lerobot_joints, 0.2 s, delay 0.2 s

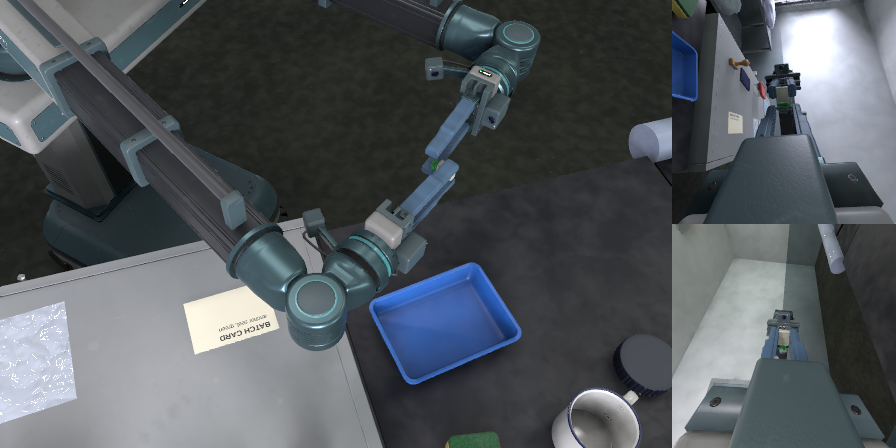R joints 18 157 170 90 -97 0, 790 -163 251, 20 98 0, 0 0 -100, 15. L joints -6 155 181 90 -89 0, 764 -141 251, -8 -100 0, 0 0 100, 23. Torso joints 523. Camera 885 -630 820, -26 50 -83, 88 48 1
{"right_j1.pos": 18.1, "right_j2.pos": 157.3, "right_j3.pos": 169.8, "right_j4.pos": 90.2, "right_j5.pos": -96.7, "right_j6.pos": 0.1, "right_grip.pos": 19, "left_j1.pos": -5.7, "left_j2.pos": 154.8, "left_j3.pos": 181.0, "left_j4.pos": 90.2, "left_j5.pos": -89.0, "left_j6.pos": -0.2, "left_grip.pos": 29, "t1.pos": 522.5}

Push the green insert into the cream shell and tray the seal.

{"right_j1.pos": 18.1, "right_j2.pos": 157.3, "right_j3.pos": 169.8, "right_j4.pos": 90.2, "right_j5.pos": -96.6, "right_j6.pos": 0.1, "right_grip.pos": 0, "left_j1.pos": -5.8, "left_j2.pos": 164.4, "left_j3.pos": 190.5, "left_j4.pos": 90.1, "left_j5.pos": -95.2, "left_j6.pos": -0.1, "left_grip.pos": 29, "t1.pos": 522.5}
